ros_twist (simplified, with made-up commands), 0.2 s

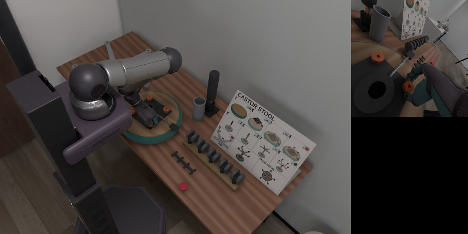R 362 127 86, 0 -1 -100, 29 -96 1, 27, tips 9 25 124, 25 65 125, 7 68 126, -10 43 56, -22 41 51. Base. Camera -192 -673 1307, 43 47 -77, 74 -67 1

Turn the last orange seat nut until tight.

twist: {linear: {x: 0.000, y: 0.000, z: 0.000}, angular: {x: 0.00, y: 0.00, z: 0.00}}
gripper: {position: 0.039}
thumb: {thumb_x: 0.005, thumb_y: -0.040, thumb_z: 0.001}
index: {index_x: -0.002, index_y: 0.040, index_z: 0.002}
middle: {middle_x: 0.001, middle_y: 0.036, middle_z: 0.002}
ring: {ring_x: 0.001, ring_y: -0.006, ring_z: 0.011}
little: {little_x: 0.000, little_y: 0.000, little_z: 0.000}
cmd_vel: {linear: {x: 0.000, y: 0.000}, angular: {z: 0.00}}
